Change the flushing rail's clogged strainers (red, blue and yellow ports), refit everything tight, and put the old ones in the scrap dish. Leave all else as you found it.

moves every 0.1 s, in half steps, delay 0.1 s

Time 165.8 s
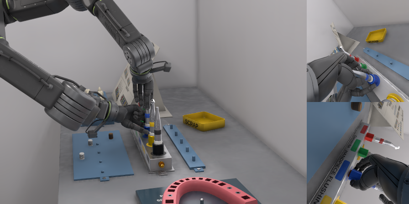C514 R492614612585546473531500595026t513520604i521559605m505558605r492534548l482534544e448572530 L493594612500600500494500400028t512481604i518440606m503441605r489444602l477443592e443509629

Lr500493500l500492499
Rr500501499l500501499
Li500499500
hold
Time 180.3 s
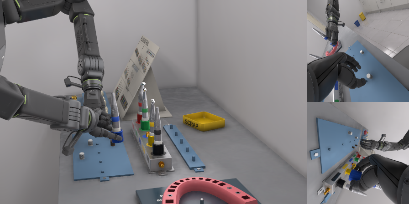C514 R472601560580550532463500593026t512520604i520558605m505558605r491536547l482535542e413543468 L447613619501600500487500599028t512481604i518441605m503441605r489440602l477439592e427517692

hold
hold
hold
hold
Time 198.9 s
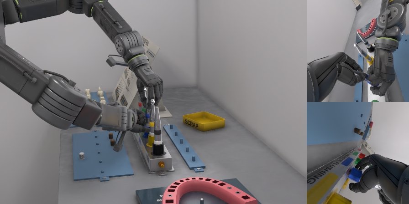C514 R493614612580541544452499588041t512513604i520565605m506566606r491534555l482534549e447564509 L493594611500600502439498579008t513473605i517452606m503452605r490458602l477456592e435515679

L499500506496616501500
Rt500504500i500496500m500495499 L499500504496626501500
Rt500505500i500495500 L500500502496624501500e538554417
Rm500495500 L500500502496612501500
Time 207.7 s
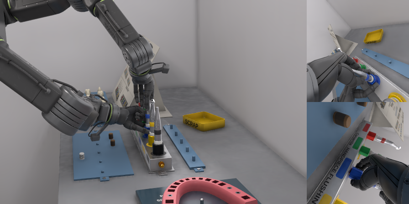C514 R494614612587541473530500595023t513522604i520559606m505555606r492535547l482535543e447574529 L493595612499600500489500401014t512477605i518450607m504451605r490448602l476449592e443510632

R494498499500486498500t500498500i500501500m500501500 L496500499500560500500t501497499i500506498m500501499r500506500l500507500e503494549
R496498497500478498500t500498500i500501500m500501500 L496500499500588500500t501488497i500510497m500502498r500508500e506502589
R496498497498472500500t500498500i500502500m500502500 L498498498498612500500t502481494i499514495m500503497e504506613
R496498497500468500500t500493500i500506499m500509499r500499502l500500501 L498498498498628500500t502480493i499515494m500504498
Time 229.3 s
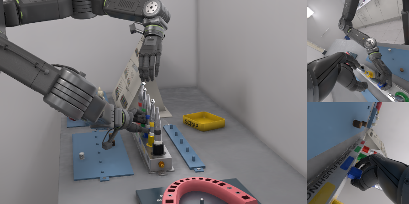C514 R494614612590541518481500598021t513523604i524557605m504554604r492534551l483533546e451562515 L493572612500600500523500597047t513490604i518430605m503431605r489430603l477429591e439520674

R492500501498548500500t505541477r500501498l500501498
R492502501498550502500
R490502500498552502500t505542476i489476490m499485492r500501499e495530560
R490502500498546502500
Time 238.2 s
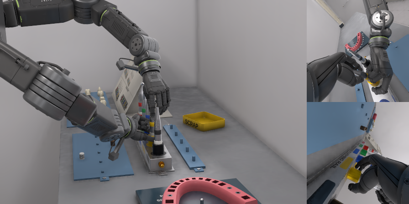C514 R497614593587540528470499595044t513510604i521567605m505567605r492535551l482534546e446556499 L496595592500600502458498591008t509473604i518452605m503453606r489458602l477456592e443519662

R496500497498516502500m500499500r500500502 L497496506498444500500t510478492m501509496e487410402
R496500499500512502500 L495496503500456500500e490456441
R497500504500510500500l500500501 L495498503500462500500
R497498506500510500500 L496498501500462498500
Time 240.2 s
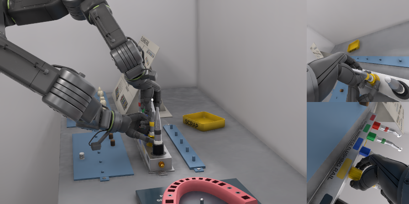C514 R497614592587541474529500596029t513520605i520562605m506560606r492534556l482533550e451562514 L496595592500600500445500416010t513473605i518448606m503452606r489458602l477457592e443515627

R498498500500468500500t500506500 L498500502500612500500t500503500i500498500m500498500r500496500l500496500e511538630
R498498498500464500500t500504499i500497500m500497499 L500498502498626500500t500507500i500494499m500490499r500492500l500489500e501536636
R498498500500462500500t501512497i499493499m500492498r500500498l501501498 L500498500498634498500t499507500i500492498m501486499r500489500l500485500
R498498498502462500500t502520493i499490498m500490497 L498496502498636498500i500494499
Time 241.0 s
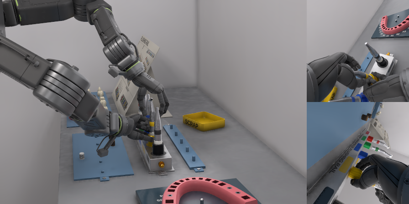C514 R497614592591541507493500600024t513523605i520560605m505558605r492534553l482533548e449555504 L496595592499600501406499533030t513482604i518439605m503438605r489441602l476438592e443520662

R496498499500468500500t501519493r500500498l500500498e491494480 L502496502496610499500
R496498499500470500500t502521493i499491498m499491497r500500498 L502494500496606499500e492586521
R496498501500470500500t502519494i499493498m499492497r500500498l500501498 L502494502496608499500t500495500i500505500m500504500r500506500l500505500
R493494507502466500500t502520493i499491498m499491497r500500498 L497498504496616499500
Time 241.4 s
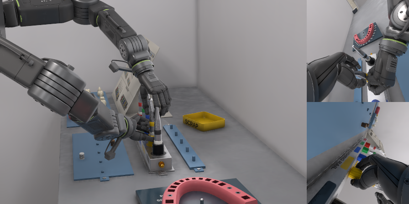C514 R497614593588541523474500597024t513523604i520560605m506558605r492534551l482533546e447554500 L496595592500600502444498583030t513482604i518440605m503439605r489439602l476438592e442525667

R492496509500466500500t502521493i499492498m500492497r500500498l500501498e433588476 L495500503496620499500t500495500i500505500m500504500r500506500l501505500
R495498503498470500500r500501498e403630488 L494498501496610499500t500496500i500505500m500504500r500506500l501505500
R497500493498476500500i499496499m500497498 L492496501496596499500t500496500i500505500m500504500r500506500l500505500
R498500491498482500500i500497499m500498499l500501499 L491496502498578500500i500506500m500504500r500506500l500505500
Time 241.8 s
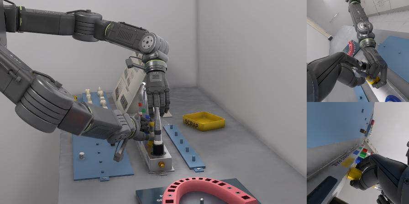C514 R497614594582541540457499590023t513520605i520556604m505554604r492534548l482535544e439565496 L497595592500600501504499600019t513477604i518446605m503444605r489446603l477444592e443539661

R495498495500486498500t502524491r499501499 L493498505498562500500t499501500i500506500m500504500r500506500l500505500e517492410
R494498499502488498500t502522492i500493498m500494498e486520508 L496500501500544500500i500506500m500504501r500506500l500505500
Re510490500 L498498500502526498500i500501500m500504501r500506500l500505500
Rt502520493m500493498r500501500e527466495 Lt500501500i500500499m500505500l500505500
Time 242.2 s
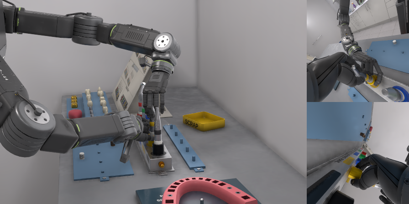C514 R497614593578541547448500586023t513524604i520560605m505557605r491535547l482536543e430575497 L496595592499600499542501591014t513476605i518451606m503449605r489454603l477450592e445540649

R491498502500500500500e536456492 Lm500506500l500504500
Re534456494 Lm500506499
Re531462498 Lt500495499i500504499m500501499
Re527466499 Lt501487497i499508498m500502498
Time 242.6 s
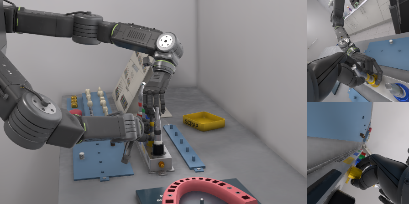C514 R497614593578540548447500585023t513523604i520560605m506557605r491536547l481536543e435570496 L496595592500600500546500589013t513477605i518450606m503454606r489458603l477455592e445539646

Re522470500 Lt502480494i499511496m501504497
Rt501516495i499494499m499494498 L495496503500498500500t501485496i499509497m501504498
R492498501500504500500t500505499i500498500m500498500e512484502 L493496503500486500500i500511496m501505498r500501500l500502500
R492498501500508500500t500499500i500501500m500501500e504494501 L494496501500470500500m500505498
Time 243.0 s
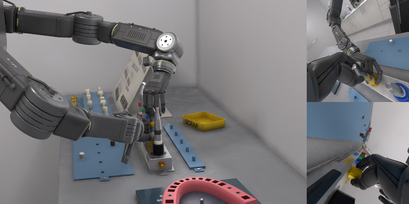C514 R497614593578541548447500585023t513523604i520560605m505557605r491536547l481536543e438565496 L496595592500600500546500589009t512473604i517450606m504454605r489458603l477456592e445539646

R494498501498516500500t500499500i500501500 L493496503500446498500t502486495
R493498503498524500500t500499500i500502500m500502500 L493498503500420498500t503484495
R493498503498530500500t500499500i500502500m500502500 L495498503498396498500t504482494i498512496m500506498
R495498505500534500500t500493500i500506500m500506500r500499501l500499501 L495498503498380500500t505480493i498513495m501507497e479446590
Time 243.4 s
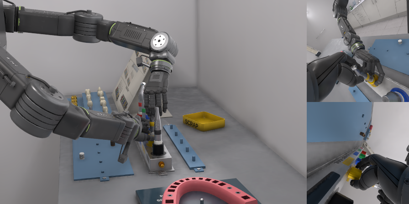C514 R497614593581541543453500588028t512521605i520561605m505559606r491536547l481536543e438564495 L496595592501600501523499597008t510473604i519451606m503454605r489459603l476458592e444538656

R495500503500534500500t501491499i500506500r500500503l501498504 L496498501496380499500t506481493
R497500504500532500500t500493499i500504500r500500504l500499503 L494498501496388499500t507481493
R498500502500530500500t500497500i500500501r500499503l501499504e486530512 L494498501496396499500i498514494e499400494
R498500502500528500500i500498500r500497504l500499503 L492498501498400502500e501434486
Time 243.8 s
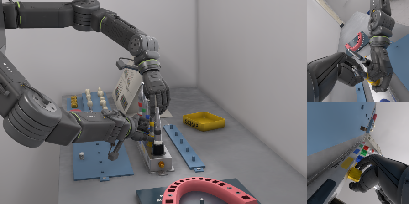C514 R497614593587541528470500595041t513513604i520567605m505565606r491536550l482534545e434570496 L497595592501600502459499591007t510473604i519451606m504454606r489459603l476458592e442527667

R497498504500528500500i500498500r500498503l501499503 L492500499498400502500e502482488
R497498504500530500500t500501500r500499504 L492498499498392500500e506524487
R495496503500534500500r500500502 L492498499498380498500m500506497e511532472
R495498505500536500500l500500501 L494498499499370496500e518532444
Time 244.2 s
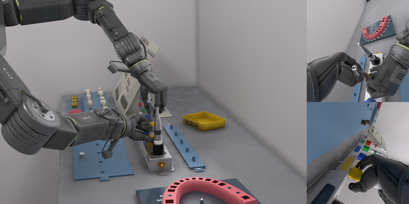C514 R497614593590541513485500599041t512512605i520565605m505565606r492533553l482533549e432574498 L496595593499600501417498555008t511472604i519450606m503453606r489459603l476458592e442520665

R497498504498538500500r500501501l500500501e481542537 L494498497499364496500t507482493i498516494m501508496e521514416
R497498504498538498500 L496498497500362498500e519500396
R497498504498538500500 L496498499500362498500e516496381
R497498504500538500500t500505500i500495500m500494500 L496498497502368498500e506476365
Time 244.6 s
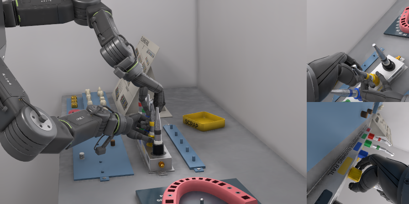C514 R497614593591541495506500600040t513513604i520565605m505565606r492534555l482533550e429581504 L496595593499600500401499485008t512472604i518450606m503454606r489459603l476458592e445523655

R498498502500534500500 L494498497502378498500e495460359
R498500502500528498500t500505500m500494500 L496498497502398498500e488460366
R498500502500522498500t500504500i500496500m500494500 L496498497500422498500e483468391
R498500502500514500500t500504500i500495500m500494500 L498498498500448498500
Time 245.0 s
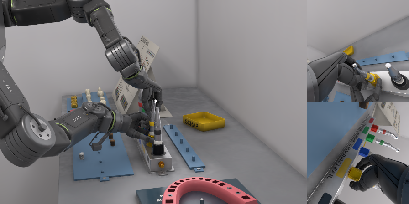C514 R497614592588541477525500597031t513517604i520561605m505560606r492534556l482533550e427586510 L496595593499600500433500425007t514472604i518449606m504455605r489459603l476458592e445518634

Rt500504500i500501500m500499499 L498498498
Rt500501500i500499500m500498499 L498498498500486500500
Rt501508498i499495499m500494498r500500499l500500499
Rt501515496i499490498m499490497r500500497l500500498
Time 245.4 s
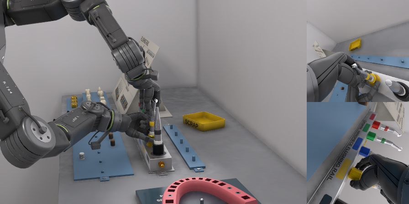C514 R497614592587541472531500595028t513520605i520561605m506559606r492534556l482533550e427588513 L496595593500600500452500412007t514472604i518450606m504455605r489459603l476458592e443516625

Rt502520493i499488497m499488495l501500498
Rt502519494l501500498 L498498498500502500500t503486496i499513495m500504498
R496498499500498500500t502520494i498488497m500488496r500500498l501500498 L498498498500514500500t501495499i500504499m500501500
R496498499500492500500r500500498 L498498498500530500500t500501500i500499500m500499500r500499500l500499500e504494525
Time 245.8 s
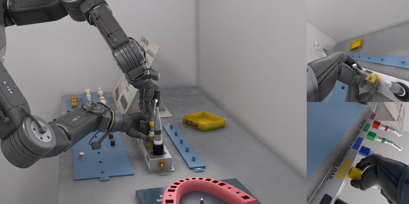C514 R497614592587541472531500595024t512522604i520559605m505556605r492534553l483533548e427588513 L496595593500600500453500412008t513472604i518450606m504455605r489459603l476458592e443516625

R496498499500484500500t502519494r500500498l500500498 L496498499500556500500t501501500r500498500l500498500e510500559
R496498499500478498500r500500498l500500498 L498500500498580500500t501502500i499498500m500498500r500497500l500497500e514514592
R496498499500470500500 L498500500498604500500t500502500i500498500m501497500r500497500l500497500e514536625
R494498497500466500500r500500498l500500498 L498498500498620500500t500505500i500495499m501492500r500493500l500494500e506538633
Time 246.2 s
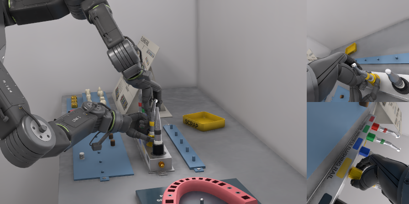C514 R497614592588541477525500597023t513523604i520559605m506556606r492534551l482533546e427586510 L496595593499600501432500427011t514474604i518447607m503453606r489457603l477456592e444516632

R494498497500462500500 L498496500498632500500t499509500i500491498m501485499r500483500l500484500
R494498497500462500500 L496498499498636498500t499506500i500493499m500486499r500485500l500485500
R494498497500462500500r500501499l500501499 L496496501498638498500i500497500m499493500
R494498497500462500500 L494496501498636500500m499500500l501495500e479512592
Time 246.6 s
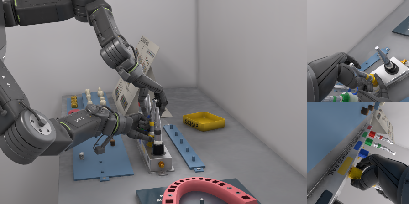C514 R497614592591541495506500600022t513523604i519559605m506556606r492534549l482533544e429581503 L496595592499600501401499487029t513481604i518439605m504440605r489443603l476443592e445520653

R494498497500462500500 L495498503500630500500
R494498497500464500500 L497498504498620500500
R494498497500468500500r499501499l500501500 L500496502498612498500
R494498497500470500500 L502496500496608499500
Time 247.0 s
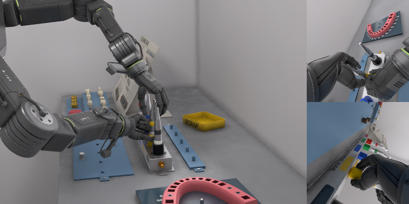C514 R497614593590541513485500599022t513523604i519559605m506556606r492535548l482534543e432575498 L495595592499600502418498558030t513482604i518440606m503440605r489440603l477438592e442521665

R494498499500470500500 L500496498496608499500t500497500i500504500m500502500r500503500l500501500e496600509
R494498497500466500500 L498498500496616499500t500495500i500506500m500505500r500506500l500504500
R494498497500464500500 L496498501496624499500t500495500i500506500
R494498497500464500500 L494498501496624499500t500495500i500506500m500505500r500506500l500504500
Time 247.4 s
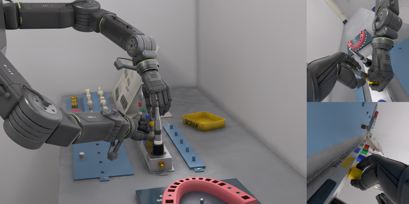C514 R497614593587541528469500595022t513523604i519559605m506555606r491535547l482535543e435570496 L496595592500600502466498594025t513480604i518443606m503442605r489442603l477439592e442532667

R494498497500468500500 L494498499496616499500t500496500i500506500m500505500r500506500l500505500
R494496497500474500500 L492498497498592500500t500496500i500507499m500505500r500506500l500505500e520508392
R494496497500480502500t501515496i500491498m499492497 L494498499500566500500t500496500i500502499m500505500r500506500l500505500e515492405
R494496499500490502500t500506499i500497499m500497499 L494496501500530500500t500501500m500505500r500506499l500506500
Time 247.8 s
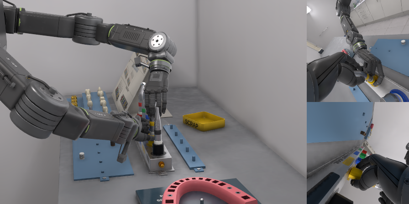C514 R497614593580540544452500588022t513523604i519559605m506555606r491535547l482535543e439564496 L496595592500600500529500596014t513475604i518449606m503448605r489450603l477445592e444541654

R494498499500502500500t500499500i499500500m500501500 L496496501500494498500m500505500r500506499l500506500
R494498501500512500500t500499500i499501500 L496496501500456498500m500505500l500506500
R493498503500520500500t500498500i500501500m500501500 L495498503502424498500m500505500r500503500l500506500e486488587
R493498503500528500500t500498500i500502500m500501500 L495498503500398500500t500495499i499501500m500501499r500499500l500503500e482468598
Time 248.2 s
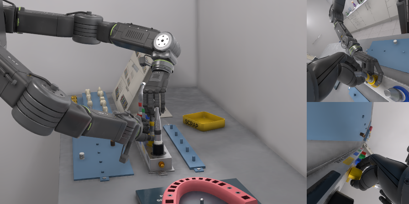C514 R497614593579541545451500587026t513521604i519561605m506558606r491535547l482535543e439563496 L496595592500600500535500594013t513476605i518449605m503453606r489457602l477452592e444539652

R493498505500534500500t500495500i500505500m500505499r500500501l500500501 L497498504500380500500t501487497i499505499m500502498
R495498503500534500500t500492500i500506500m500510499 L495498503498380500500t502480493i499509497m501504497r500499500
R495498503500532500500t500494500i500504500m500508499r500499505l501498503 L494498501496386497500t503480493i500511496m501506497
R498498502500530500500i501500500m500504500r500500504l500499503 L494498501496396497500t503481493i500512496m501508497r500501500l500501500
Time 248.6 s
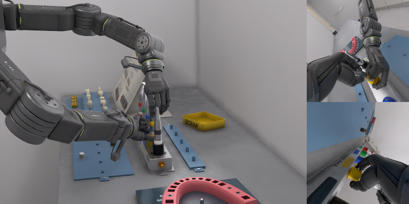C514 R497614593586541531466500594035t512516604i519565606m506563606r491535548l481535544e435569496 L496595593500600502475498597009t512473604i517449605m503453605r489456602l477455592e442532666

R498498502500528498500r500499502 L492498499496400499500e501428486
R497498504500528498500m500499500r500500502l501498503 L492498499498402502500t504481493e502478488
R497498504500530498500l501499503 L494498499498394500500t506482493e506524489
R497498506500532500500 L496498499498382498500
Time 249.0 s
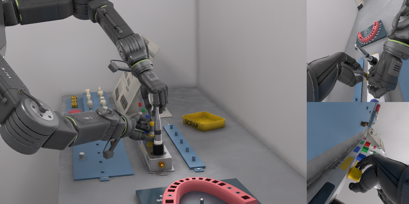C514 R497614592590541517481500598041t512513604i520565606m506567606r491534552l481533547e432574498 L496595593499600501426499568008t510472604i519450605m504452606r489457602l477456592e442519665

R495498505500536500500r500500502 L496498499499370496500m500511495
R495498503500538500500l500500501 L496498499501364496500e521518418
R496498501500538500500 L496498497500362498500e521504394
R497498504500538500500r500500501e490534543 L496498497500362498500t507482494i498513495m501507497e518496381
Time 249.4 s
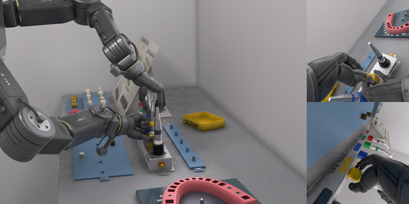C514 R497614593591541500500500600041t512513604i520565606m506566605r491534554l482533549e429580502 L496595593499600500400499506007t511471604i519450606m503454606r489457602l477456592e444524660

R497498504498536500500t500505500i500494500m500495500r500499501 L496498497502366498500e509476363
R499498504498534498500 L496498499502376498500e498460355
R498498502500530498500i500494500m500495500 L496498497502396498500e487452361
R498500502500522500500t500504500i500494500m500494500 L498498498502420498500e484470387
